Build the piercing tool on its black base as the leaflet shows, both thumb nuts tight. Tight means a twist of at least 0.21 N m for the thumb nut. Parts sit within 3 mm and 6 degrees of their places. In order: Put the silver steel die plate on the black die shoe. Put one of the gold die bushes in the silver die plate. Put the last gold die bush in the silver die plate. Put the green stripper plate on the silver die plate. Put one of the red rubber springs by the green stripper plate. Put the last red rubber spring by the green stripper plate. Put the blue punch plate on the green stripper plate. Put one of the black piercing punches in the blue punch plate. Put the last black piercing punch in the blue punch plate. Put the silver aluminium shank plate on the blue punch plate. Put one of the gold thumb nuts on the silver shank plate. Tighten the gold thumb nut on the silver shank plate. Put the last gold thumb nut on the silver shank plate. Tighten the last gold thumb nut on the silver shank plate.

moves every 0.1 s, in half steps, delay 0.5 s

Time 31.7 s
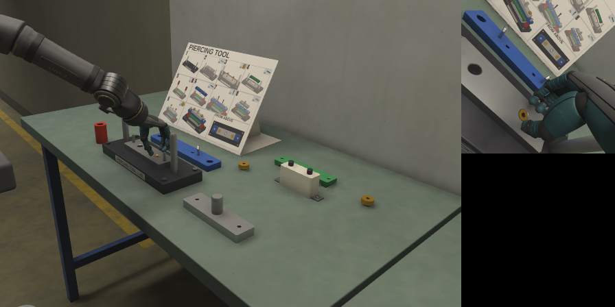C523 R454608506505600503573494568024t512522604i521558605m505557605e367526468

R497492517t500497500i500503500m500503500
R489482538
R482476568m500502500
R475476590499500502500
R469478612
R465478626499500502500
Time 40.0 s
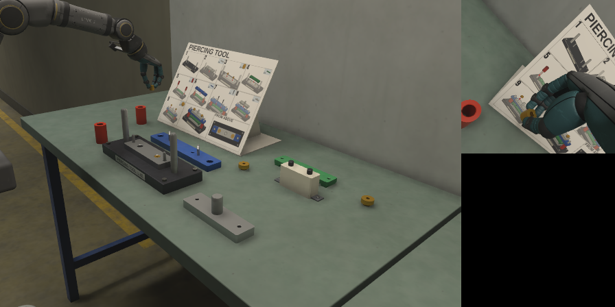C523 R435588591500600501574500568009t513527604i520548605m506548605e362526518

R501528353
R496534357
R492538364
R489544381
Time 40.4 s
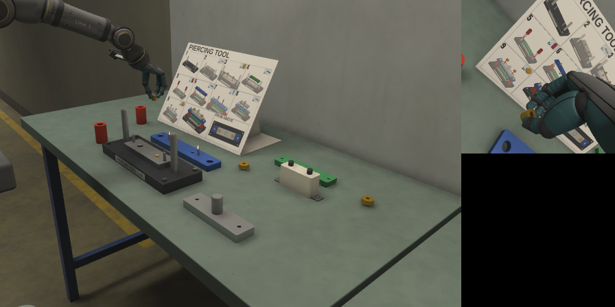C523 R441590568500600501574500567009t513527604i520548605m506548605e362521505

R487548398
R488550424
R491548450
R495540474
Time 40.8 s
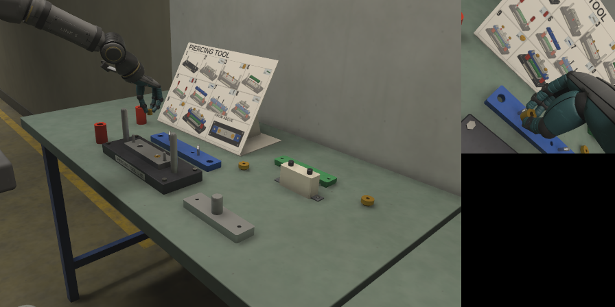C523 R441594544500600501574500567009t513527604i520548605m506548605e359517493

R497526489
hold
hold
hold
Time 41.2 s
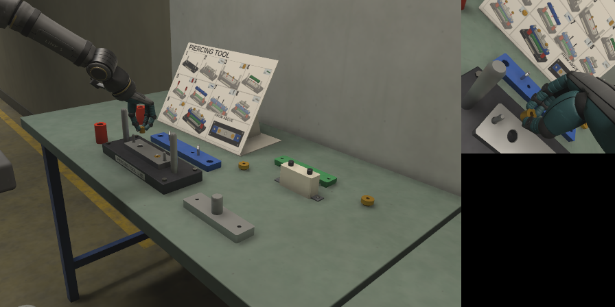C523 R439602526500600501574500567009t513527604i520548605m506548605e358516484

hold
hold
hold
hold
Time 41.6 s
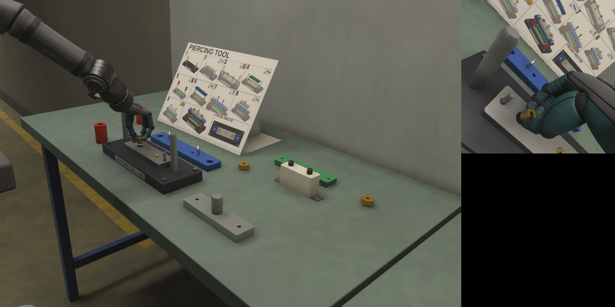C523 R439607523499600501574500567009t513527604i520548605m506548605e360517482

hold
R501504503501500498500
R501510503
R499514502
R500514500
R500512500
R502512501
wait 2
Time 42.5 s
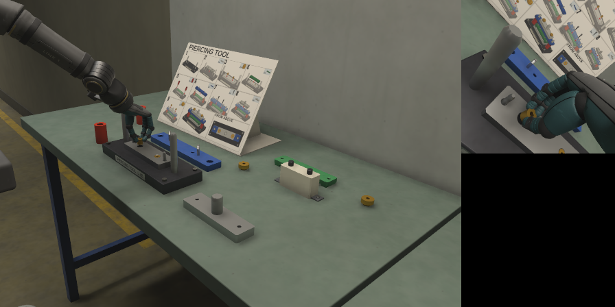C523 R439608523500600501574499567009t513527604i520548605m506548605e360518482

Rt502513496
R500500500
hold
hold
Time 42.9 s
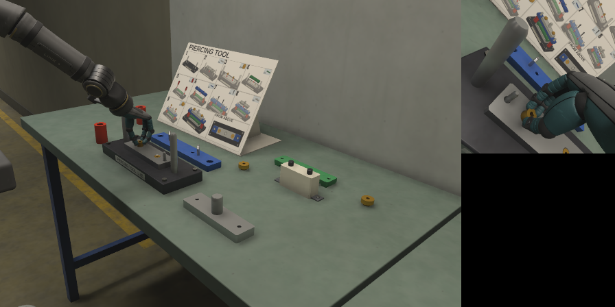C523 R439610523500600501574499567009t513527604i520548605m506548605e361518481

Rt501507498i499496499m500498499
Rt499500500i500499500m500499500
R502498501t500499500i500501500m500501500
Rt500498500i500501500m500502500
R500492500t500498500i500502500m500503500
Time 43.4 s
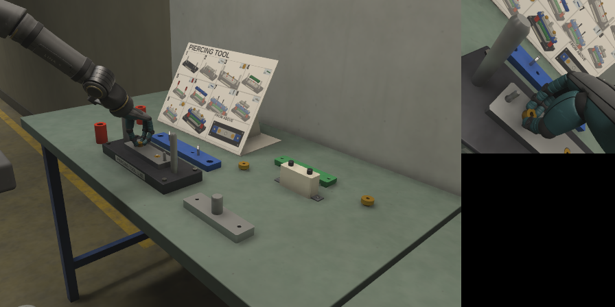C523 R439610523500600501574499567009t513527604i520548605m506548605e361519481

R500488500t500498500i500503500m500503500
R500484500t500494500i500508500m500508500
R500482500t500496500i500508500m500508500
hold
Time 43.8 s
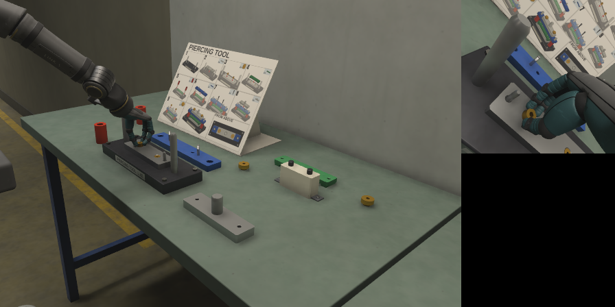C523 R439610523500600501574499567011t512525605i520549605m506548605e361519481

hold
hold
hold
hold
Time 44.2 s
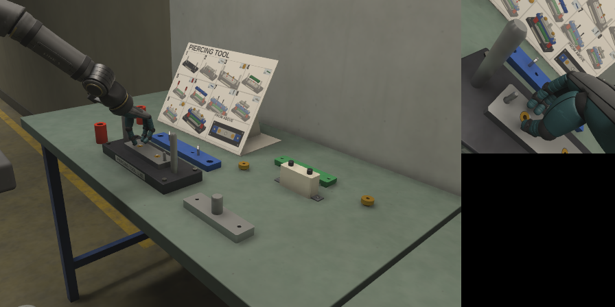C523 R439609523500600501574499567018t512522605i520553605m506553605e360518481

R514494508t500495500i500505500m500505500
R528490519t500490500i500511500m500511500
R544484532t500485500i500516500m500515500
R555480541t500487500i500513500m500513500
R562476545
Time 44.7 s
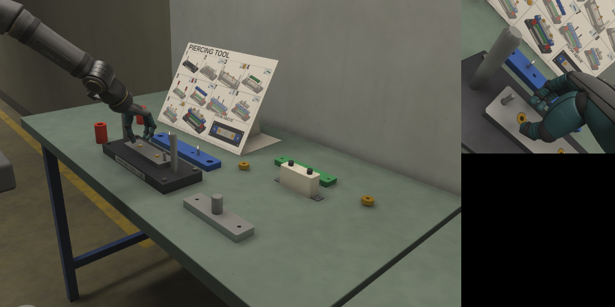C523 R439607523500600501574499567027t512519604i520559605m506559605e359517482

R566474545
R563476543
R554480538499502497500
R535488526
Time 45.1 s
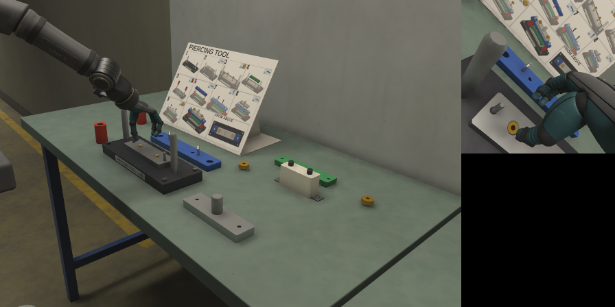C523 R443606526500600501574499568050t512508605i520571606m506571605e362518483

hold
hold
R502498501500500500500
hold
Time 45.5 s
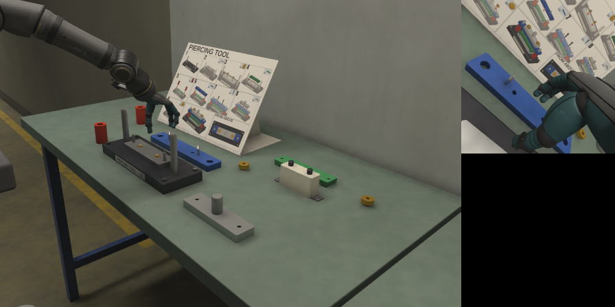C523 R453602533500600501574500568061t512503605i520576606m506576605e368523488

hold
hold
B501498500
B503491500
B507481500
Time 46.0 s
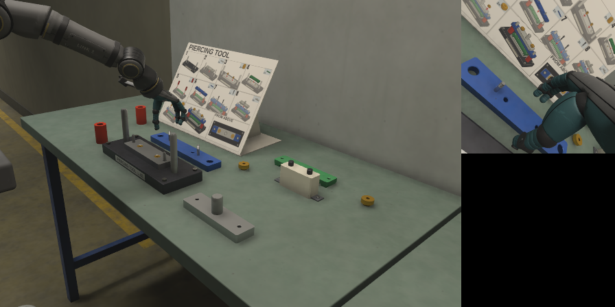C523 R456601536501600501574499567061t512503605i520576606m506576605e370525491

B512470500
B516461500
B518453500
B521445500
B523439500
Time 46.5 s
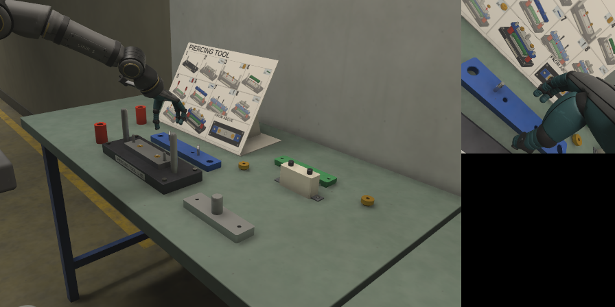C523 R457600536501600500574499567061t512503605i520576606m506576605e372525491

B525435500
B526433500
B526432500
B525433500
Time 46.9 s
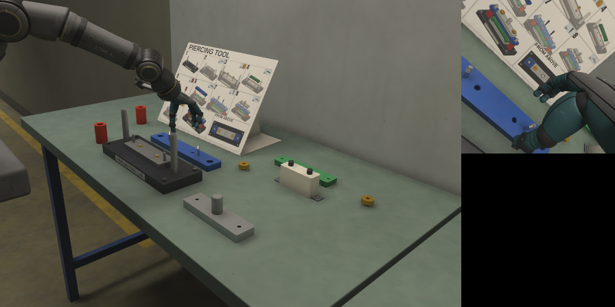C523 R471601528500600500574499567061t512503605i520576606m506576605e386525483

B524436500
B523441500
B521447500
B518454500
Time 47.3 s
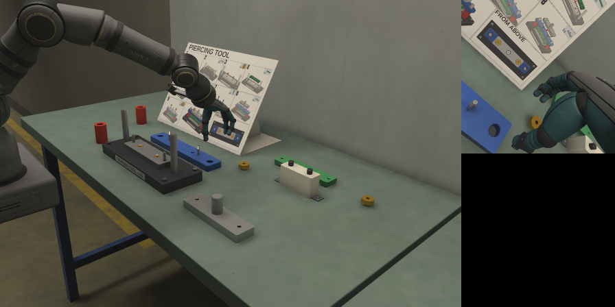C523 R496601515500600501574499567061t512503605i520576606m506576605e410525471

B514462500
B511472500
B507483500
hold
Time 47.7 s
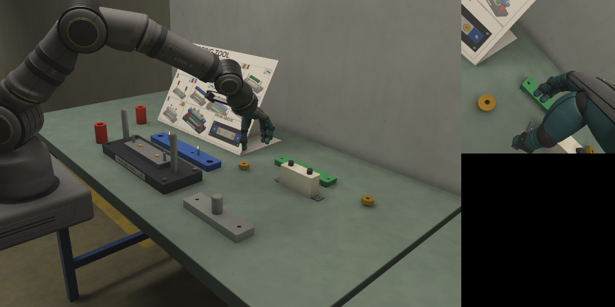C523 R521601502500600501574499567061t512503605i520576606m506576605e434525458

hold
hold
hold
hold
